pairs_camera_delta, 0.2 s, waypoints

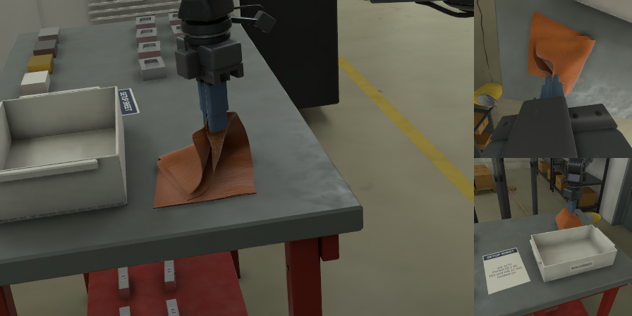R -31 -54 1047, 8 90 43, -57 -32 76, 3. Camera 1345, -8 -90 -42

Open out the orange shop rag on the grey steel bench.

position x=-10 y=-26 z=+8 rotation rx=+0.8 ry=+8.6 rz=+4.0 grip=-3
